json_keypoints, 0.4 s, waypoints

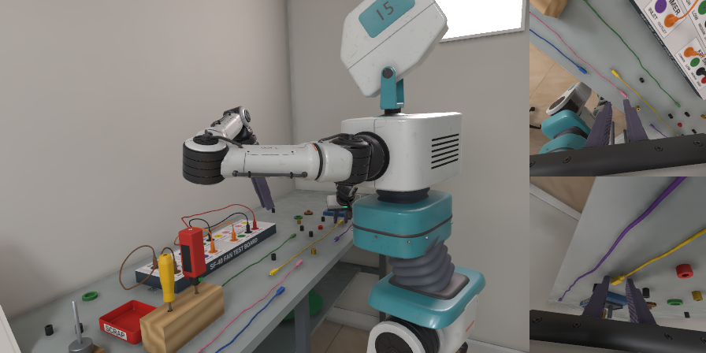R 470 -321 867, 49 -52 -70, 72 69 0, 33. L 346 214 1069, -11 -27 -96, 93 -37 0, 24. Base. Camera -402 911 1324, 72 -67 -17, -69 -73 -6
{"right": {"points": [411.3, -259.7, 951.4, 450.9, -339.7, 867.0, 489.3, -303.2, 867.0]}, "left": {"points": [359.3, 246.2, 1183.7, 366.9, 205.5, 1069.0, 326.0, 221.5, 1069.0]}, "base": [0.0, 0.0, 0.000]}

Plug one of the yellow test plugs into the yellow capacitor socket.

{"right": {"points": [411.5, -259.9, 950.6, 462.9, -328.4, 865.9, 477.4, -314.6, 865.9]}, "left": {"points": [359.7, 246.0, 1183.7, 367.1, 205.4, 1068.9, 326.2, 221.4, 1069.0]}}
